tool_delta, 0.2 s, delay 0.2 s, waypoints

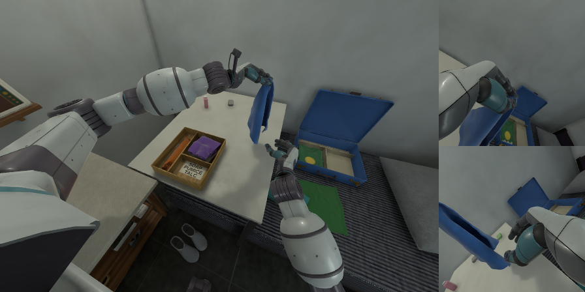R 255 516 461, -34 32 88, 93 -4 37, 32, tips 22 32 154, 29 84 155, 6 84 154. L 205 283 618, 94 34 -4, -4 0 -100, 0, tips 18 -48 153, 30 -63 154, 4 -63 156. Base. Head 22 49. Camera 689, 0 75 66, 100 0 0

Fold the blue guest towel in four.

R504488516470510509501t500500500 L500500500t507471488i499518492m503513493 B500500500
